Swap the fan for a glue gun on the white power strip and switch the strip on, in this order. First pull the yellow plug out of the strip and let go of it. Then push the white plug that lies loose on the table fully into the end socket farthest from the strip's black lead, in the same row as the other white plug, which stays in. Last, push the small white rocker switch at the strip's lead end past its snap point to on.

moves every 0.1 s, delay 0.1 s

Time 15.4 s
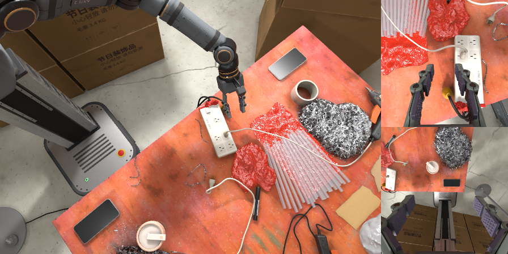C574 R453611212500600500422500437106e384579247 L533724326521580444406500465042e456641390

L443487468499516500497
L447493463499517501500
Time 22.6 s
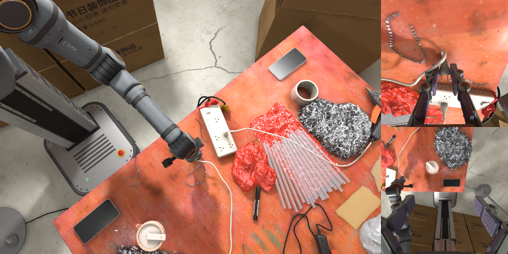C574 R453611211500600500422500437106e384579247 L501745294524597511451501587022e432678346

L494508505512513479500
L494505504511510479500
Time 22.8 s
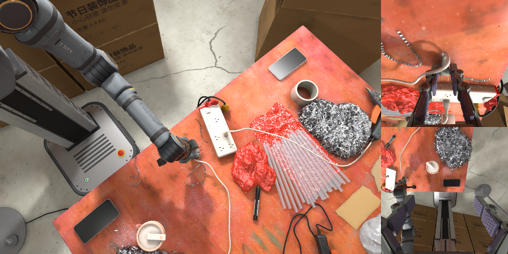C574 R453611212500600500422500437106e384580247 L500747295536592515459501591022e425680346

L495502502510508478500
L496502501509507478500
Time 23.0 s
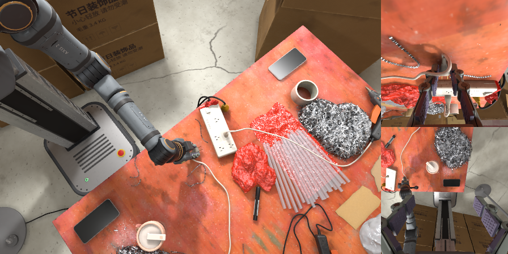C574 R453611212500600500422500437106e384580247 L499747296548586518463500593021e420681345

L497502501509507477500
L497503502508507477500
